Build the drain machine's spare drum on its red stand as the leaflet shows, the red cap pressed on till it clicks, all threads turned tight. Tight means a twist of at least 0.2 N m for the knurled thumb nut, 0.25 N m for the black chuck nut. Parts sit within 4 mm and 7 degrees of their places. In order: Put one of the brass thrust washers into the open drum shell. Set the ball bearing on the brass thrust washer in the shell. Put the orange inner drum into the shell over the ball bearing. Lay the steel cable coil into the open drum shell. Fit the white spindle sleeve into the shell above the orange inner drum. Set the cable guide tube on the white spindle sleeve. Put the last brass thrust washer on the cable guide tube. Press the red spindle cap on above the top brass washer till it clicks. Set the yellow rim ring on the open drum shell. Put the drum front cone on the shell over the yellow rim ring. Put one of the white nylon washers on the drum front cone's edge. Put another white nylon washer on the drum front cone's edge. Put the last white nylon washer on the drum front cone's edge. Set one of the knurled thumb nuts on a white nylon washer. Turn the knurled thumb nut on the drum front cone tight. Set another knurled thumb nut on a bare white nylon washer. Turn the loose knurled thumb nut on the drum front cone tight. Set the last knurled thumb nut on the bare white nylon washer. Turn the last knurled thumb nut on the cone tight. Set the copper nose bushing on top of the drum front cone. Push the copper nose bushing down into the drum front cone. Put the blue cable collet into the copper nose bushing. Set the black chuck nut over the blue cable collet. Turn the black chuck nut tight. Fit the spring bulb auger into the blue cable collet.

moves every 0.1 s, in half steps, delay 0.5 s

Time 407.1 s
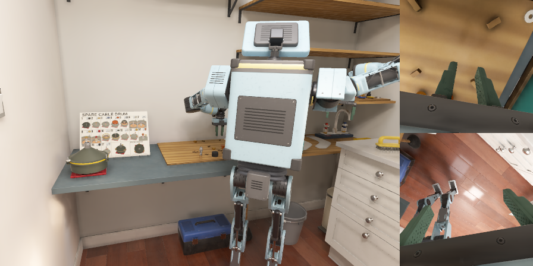C515 R697563592500600501592500462110e721493520 L539621699500600500596500530030e490556641

L528510557527500508500
L529510561529500507500
L532510564527502508500
L529518559518500506500
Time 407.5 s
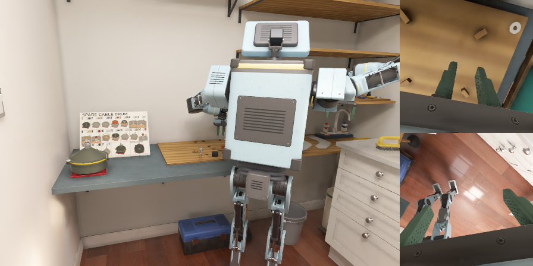C515 R697563592500600501592500462110e721493520 L543622706497600509595500530030e494557642

L526524549
L517526535502500501500
L509520519
L501514506
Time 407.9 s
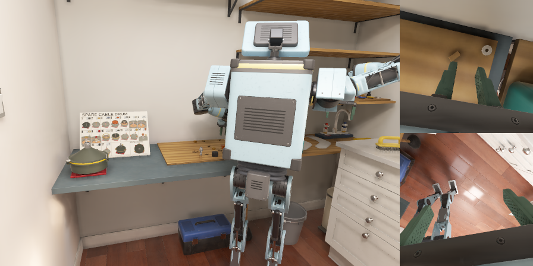C515 R697563592500600501592500462110e721493520 L549624719492596528595500530030e502559645

hold
hold
hold
L499512506
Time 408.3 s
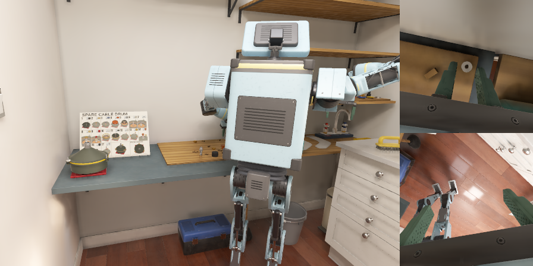C515 R698563592500600501592500462110e721493520 L554629728489594533595500530030e516561648

L498522511
L500524508
L499518504
hold
hold
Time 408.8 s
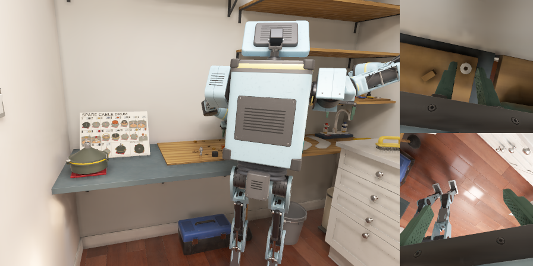C515 R697563592500600501592500462110e721493520 L554630728489594533596500530030e517561648

L500500500
L500500500502500500486
hold
L500500500500500500500
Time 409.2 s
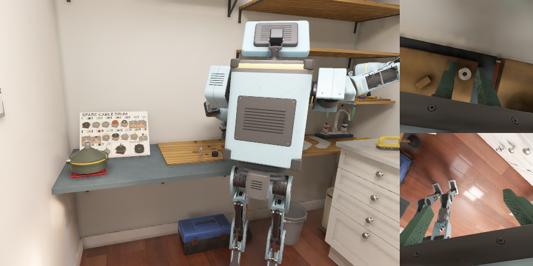C515 R697563592500600501592500462110e721493520 L554635730489594533596500530030e522562648

L500500500
hold
hold
L501500496
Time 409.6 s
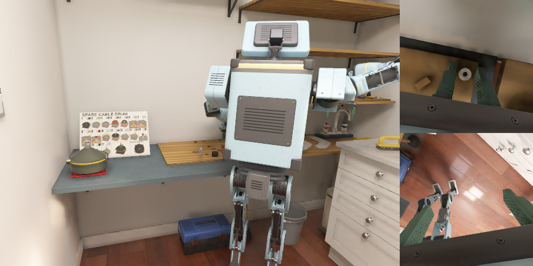C515 R697563592500600501592500462110e721493520 L554635730490594534596500530022e521563647

L502498489
L503500477e473498498
L506500466e464500494
L506500457
L507502451
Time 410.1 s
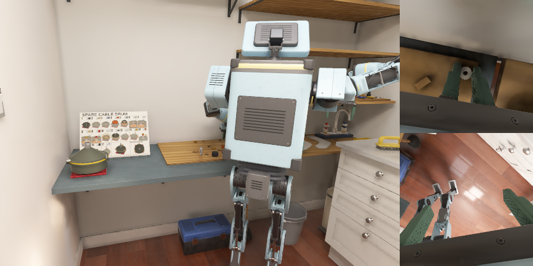C515 R697563592500600501592500462110e721493520 L554635730490594534596500530018e521563647

L508502449
L509500451
L506502464
L505502476
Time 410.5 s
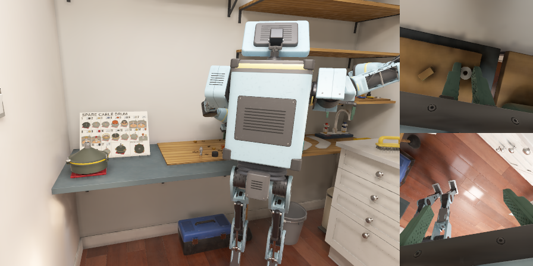C515 R697563592500600501592500462110e721493520 L554635725490593534596500530018e516563647

hold
L501502496
hold
hold
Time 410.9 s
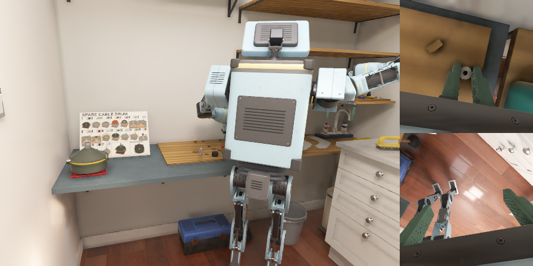C515 R697563592500600501592500462110e721493520 L556635715490593534596500530018e508565644

L500502500498500500514
hold
hold
L500500502
L500498502
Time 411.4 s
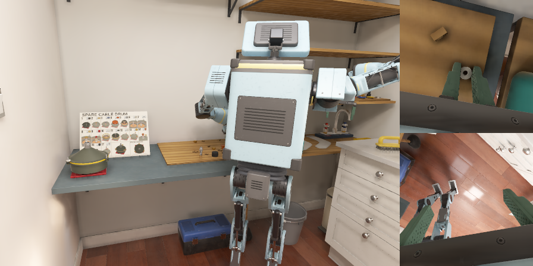C515 R697563592500600501592500462110e721493520 L557635712490593534596500530018e506565643

L500494500495500497500
L501488498491500496500
L501486498485500496500
L501490496478500495500
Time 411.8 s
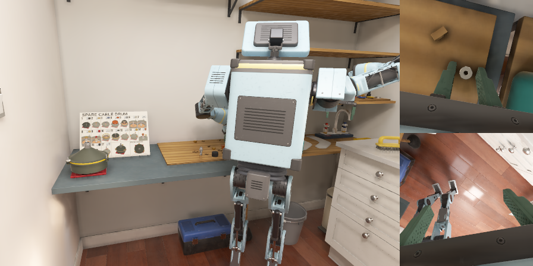C515 R697563592500600501592500462110e721493520 L556635711489594533596500530032e507565643

L501490498476500494500
L501490498475500492500
L500490498477500491500
L500490498478500493500
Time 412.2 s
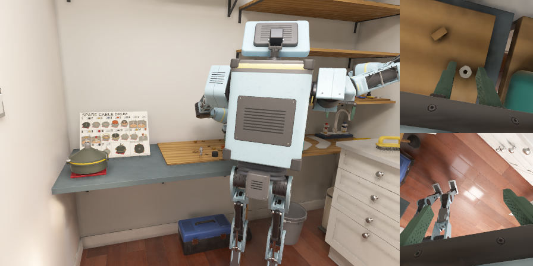C515 R697563592500600501592500462110e721493520 L557634711491595529596500530032e507565644

L500490498483500496500
L502494500489502497500
L500498500
L500498500498500500500
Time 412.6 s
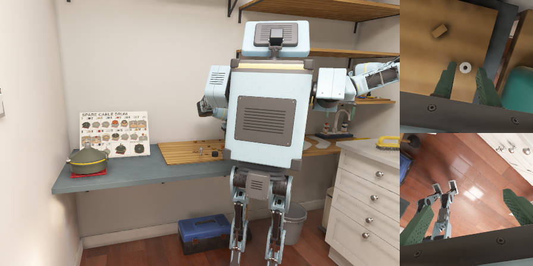C515 R697563592500600501592500462110e721493520 L557631710497599511596500529032e510563646

hold
L500500500
hold
hold
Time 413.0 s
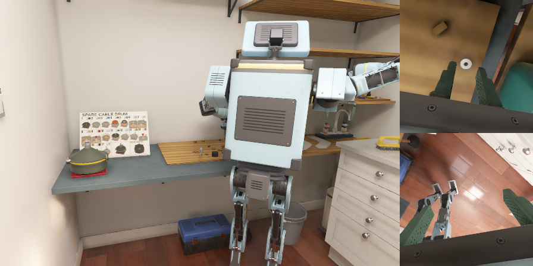C515 R697563592500600501592500462110e721493520 L557630710501600500596499528032e514561647

L498502500
hold
L498500500
hold
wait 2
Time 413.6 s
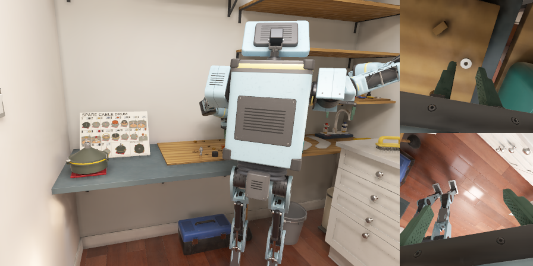C515 R697563592500600501592500462110e721493520 L557630710500600500596500529032e515561647

L502516500500500500503
L501530498
L501532498
L502522500
L502512500
hold
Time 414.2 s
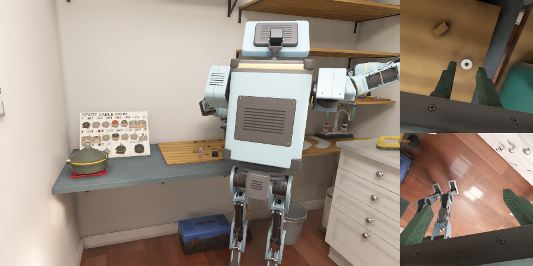C515 R697563592500600501592500462110e721493520 L557630710500600500596500529032e514561647

hold
L500500500500500500479
hold
hold
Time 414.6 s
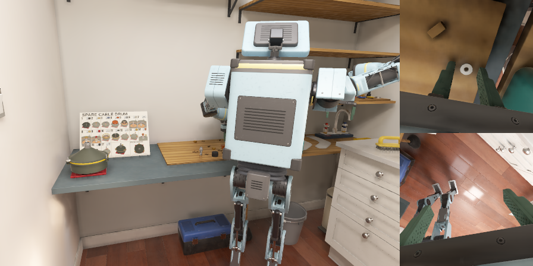C515 R697563592500600501592500462110e721493520 L557636710500600500596500529035e517563647

hold
hold
hold
hold
